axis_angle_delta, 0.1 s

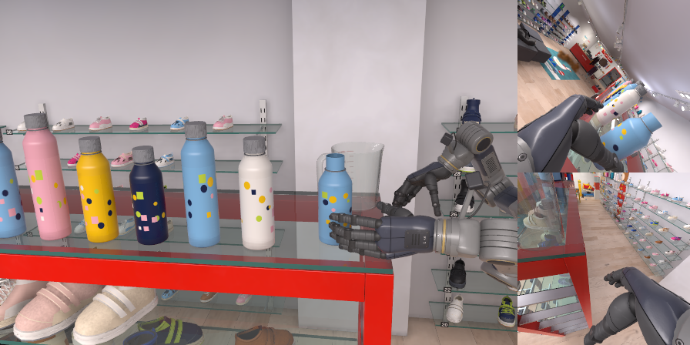R 406 -268 1429, 18 46 -87, 84 -53 -11, 96, tips 15 -12 123, 21 106 124, 4 106 125, -13 107 122, -28 104 102. L 561 116 1565, 69 -73 0, -73 -69 0, 96, tips 15 12 123, 21 -106 124, 4 -106 125, -13 -107 122, -28 -104 102. Camera 581 937 1888, 19 -94 -28, -98 -19 -4

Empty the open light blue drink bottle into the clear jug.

right position: 0.0 0.0 0.0; rotation: -0.65 -0.76 -0.04 0.1
left position: 0.0 0.0 0.0
